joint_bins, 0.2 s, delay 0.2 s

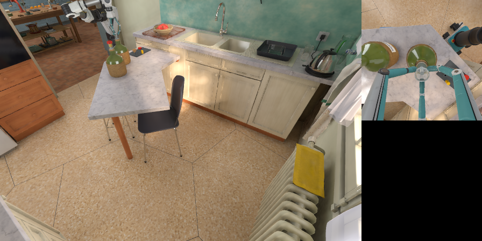R joints 128 52 -95 118 117 -99 -43, 503 -206 1073, 0 0 -100, -34 94 0, 32, tips 0 -22 198, 20 11 198, -20 12 199. Torso joints 275. Base. Camera 2306 -1116 1639, -51 52 -69, 72 69 -2

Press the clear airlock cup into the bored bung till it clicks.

125 129 127 130 125 131 128 25 128 128 128 128 128 128 128 128 128 128 128 128 128
